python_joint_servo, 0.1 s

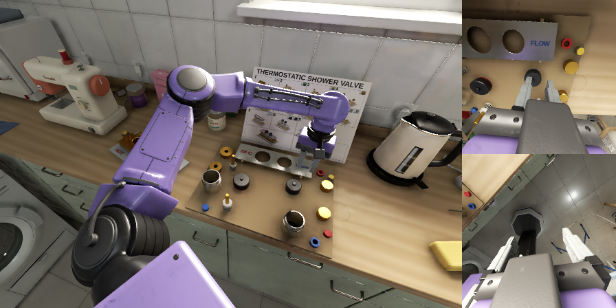R joints 152 65 58 127 -16 -119 97, 354 -234 268, 0 0 -100, 0 -100 0, 94. L joints 113 37 60 83 -41 -93 85, 574 215 111, -1 0 -100, 32 -95 -1, 29. Torso joints 766. Base. Head 47 46. Camera 105 60 604, 47 51 -72, 74 -68 0
right.servo_j([2.654, 1.135, 1.005, 2.221, -0.279, -2.074, 1.694])
right.gripper.move(0.094)
left.servo_j([1.970, 0.640, 1.040, 1.446, -0.721, -1.622, 1.490])
left.gripper.move(0.029)
torso.move(0.766)
base.move(0.000, 0.000, 0.000)
head.move(0.826, 0.798)

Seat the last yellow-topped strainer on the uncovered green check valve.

right.servo_j([2.654, 1.134, 1.005, 2.220, -0.278, -2.073, 1.693])
left.servo_j([1.853, 0.350, 1.082, 1.057, -0.645, -1.656, 1.500])
